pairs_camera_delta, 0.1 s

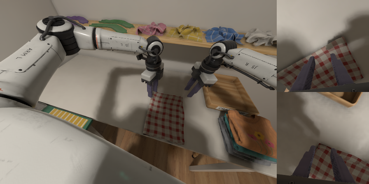R 300 -1 551, -6 61 79, 0 79 -61, 41. L 83 2 539, 10 68 73, 61 -62 50, 42. Base. Head 24 49. Camera 1279, 0 -65 -76

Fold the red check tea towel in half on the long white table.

R: position x=-5 y=+0 z=+3 rotation rx=-1.0 ry=+2.1 rz=+4.8 | L: position x=+5 y=-13 z=+18 rotation rx=-0.5 ry=-3.9 rz=-5.3 | base forward=+0 left=+0 turn_left=+0.0
